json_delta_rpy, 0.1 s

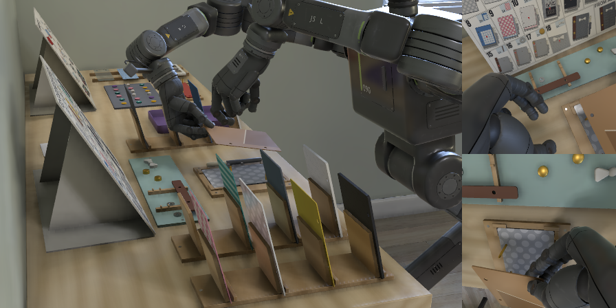R 478 -49 106, -73 63 -28, 23 -16 -96, 0, tips 15 41 124, 23 50 126, 5 51 124, -10 43 56, -22 42 51. L 458 120 186, -29 -34 -89, -95 -2 31, 34, tips 15 -22 124, 24 -71 125, 6 -71 126, -10 -40 66, -22 -39 60. Base. Camera 825 1295 531, -27 -90 -33, -96 29 0

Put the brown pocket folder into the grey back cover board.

{"right": {"position": {"x": 0.7, "y": -2.7, "z": -10.0}, "rotation": {"roll": -0.5, "pitch": 1.3, "yaw": 0.1}}}
